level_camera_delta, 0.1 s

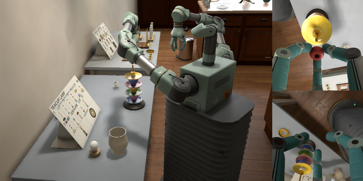R 266 584 1720, 0 100 0, 12 0 -99, 39, tips 0 -28 146, 24 14 146, -23 14 146. L -45 592 1613, 0 100 0, -99 0 -15, 24, tips 0 19 146, 19 -10 146, -17 -11 146. Base. Camera 1704, -1 47 89, 100 3 0

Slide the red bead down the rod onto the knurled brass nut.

R500500500500500500499t500500500i500500500m500500500 L500507501500500500486t500493498i490504496m511505495 B500500500
